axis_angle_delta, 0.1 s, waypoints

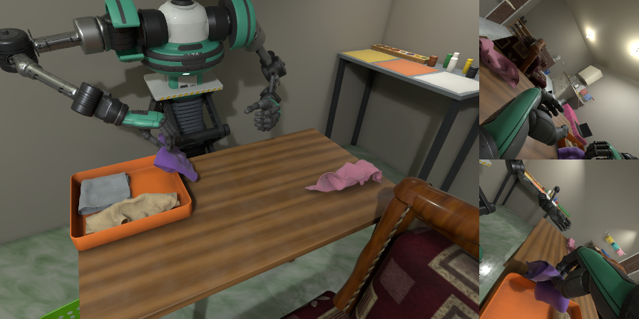R 440 -201 118, 15 28 -95, 14 94 30, 1, tips 16 42 122, 21 58 125, 4 57 124, -12 54 122, -27 56 109. L 450 69 164, 26 -96 9, -97 -26 1, 26, tips 15 -26 124, 21 -67 125, 4 -67 125, -13 -68 121, -28 -69 109. Base. Camera 1140 -333 541, -73 38 -56, 46 89 1

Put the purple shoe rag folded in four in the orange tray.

right position: -0.1 -2.4 -1.8; rotation: 0.99 -0.06 0.09 2.0; gripper: 0.1; thumb: 0.0 0.4 -0.2; index: 0.0 -0.3 -0.2; middle: 0.0 -0.2 -0.1; ring: 0.0 0.0 0.0; little: 0.0 0.0 0.0
left position: -0.1 -0.1 0.0; gripper: 2.5; thumb: 0.0 0.0 0.0; index: 0.0 0.0 0.0; middle: 0.0 0.0 0.0; ring: 0.0 0.0 0.0; little: 0.0 0.0 0.0
base: 0.0 0.0 0.0
